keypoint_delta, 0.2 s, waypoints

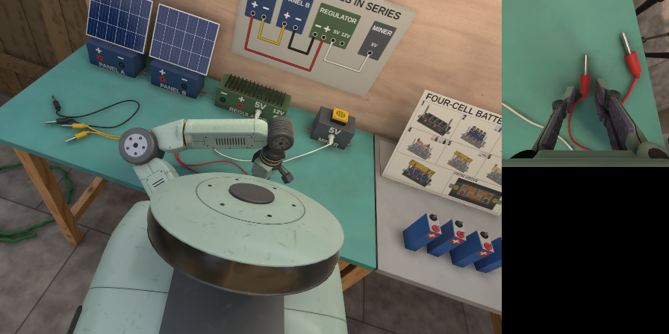R 188 769 558, 0 100 0, -65 0 -76, 34. Base. Camera 1761, 16 76 63, 98 -21 0

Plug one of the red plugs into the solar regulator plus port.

R500512500500500500500500500 B500500500
